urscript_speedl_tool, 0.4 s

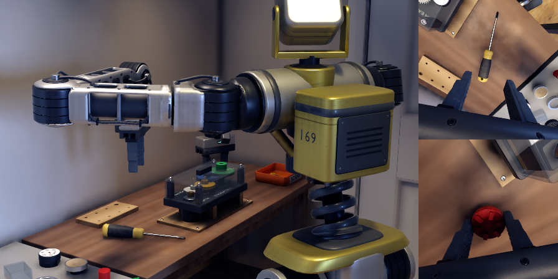R 18 554 1834, 0 100 0, -84 0 -54, 47. L -172 412 1457, 0 100 0, -14 0 -99, 50. Base. Camera 600, 0 24 97, 100 0 0

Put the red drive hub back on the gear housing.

speedl(in_tool([0.090, 0.046, -0.212, 0.00, 0.00, 0.00]), a=5) # right
rq_move(170) # right
speedl(in_tool([0.000, 0.000, 0.000, 0.00, 0.00, 0.00]), a=5) # left
rq_move(138) # left
set_base([0.000, 0.000, 0.000])
